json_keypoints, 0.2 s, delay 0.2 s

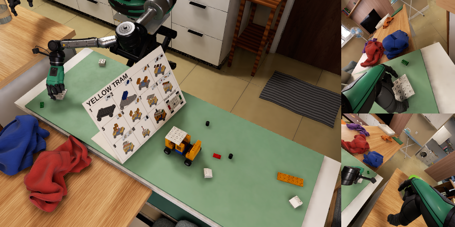R 500 -247 335, 0 0 -100, 100 2 0, 47, tips 15 4 124, 15 89 125, 6 43 74, -10 40 66, -21 39 59. L 624 -31 30, 0 -1 -100, -91 -41 0, 47, tips 15 -4 124, 15 -89 124, 6 -43 75, -10 -40 66, -21 -39 60. Base. Camera 1107 917 1017, -52 -33 -78, -54 84 0
{"right": {"points": [499.9, -247.0, 454.7, 466.1, -247.2, 334.8, 533.0, -246.0, 334.6], "thumb": [15.3, 4.4, 124.3], "index": [15.4, 89.4, 125.4], "middle": [6.2, 43.2, 73.8], "ring": [-10.3, 40.3, 66.1], "little": [-21.1, 39.3, 59.2]}, "left": {"points": [624.6, -30.1, 150.4, 593.9, -44.4, 30.5, 654.9, -17.1, 30.2], "thumb": [15.4, -4.4, 123.5], "index": [15.3, -89.1, 123.7], "middle": [6.3, -43.3, 74.7], "ring": [-9.5, -40.1, 66.0], "little": [-21.4, -39.1, 60.0]}, "base": [0.0, 0.0, 0.000]}

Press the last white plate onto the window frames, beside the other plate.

{"right": {"points": [499.9, -247.2, 454.6, 466.2, -247.3, 334.7, 533.0, -246.1, 334.6], "thumb": [15.5, 4.7, 124.4], "index": [14.7, 89.7, 125.3], "middle": [6.2, 43.3, 73.4], "ring": [-10.3, 40.3, 66.0], "little": [-20.7, 39.3, 59.4]}, "left": {"points": [624.7, -30.5, 146.4, 594.1, -44.8, 26.5, 655.0, -17.6, 26.3], "thumb": [15.3, -4.9, 123.4], "middle": [6.3, -43.3, 74.8], "little": [-21.1, -38.3, 59.5]}, "base": [0.0, 0.1, 0.000]}
